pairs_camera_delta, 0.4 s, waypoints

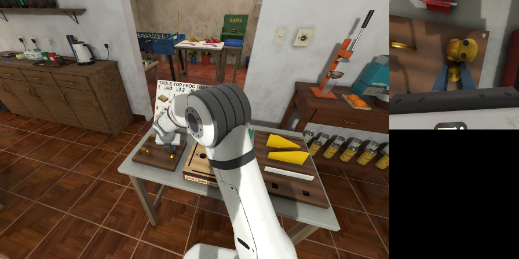R -122 97 803, 1 50 87, 100 2 -2, 23. Base. Camera 603, 0 -77 -63

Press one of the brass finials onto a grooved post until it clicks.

position x=+4 y=-12 z=-13 grip=-22 | base forward=+0 left=+0 turn_left=+0.0
